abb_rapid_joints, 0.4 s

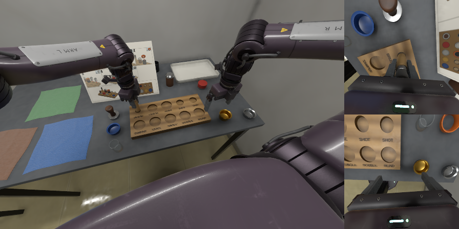R joints -13 118 15 125 -74 22 135, 373 -350 134, 0 0 -100, 0 -100 0, 110. L joints 112 2 -121 69 -69 30 -143, 559 11 92, 0 -1 -100, 87 -50 0, 28. Torso joints 663. Base. Camera 124 -28 544, 54 -21 -81, -36 -93 0
T_ROB_R: MoveAbsJ [-13.0,117.6,14.9,125.0,-74.0,21.9,134.9], vmax, fine, tool0;
T_ROB_R: g_MoveTo 110.0;
T_ROB_L: MoveAbsJ [111.5,2.2,-120.6,69.5,-69.0,30.4,-142.6], vmax, fine, tool0;
T_ROB_L: g_MoveTo 27.7;
Set_torso [662.9];
Set_base [0.0,0.0,0.0];

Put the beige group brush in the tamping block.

T_ROB_R: MoveAbsJ [-13.1,117.7,15.0,124.9,-73.9,21.9,134.9], vmax, fine, tool0;
T_ROB_L: MoveAbsJ [110.9,2.3,-120.8,69.6,-68.4,29.8,-142.4], vmax, fine, tool0;
T_ROB_L: g_MoveTo 25.2;
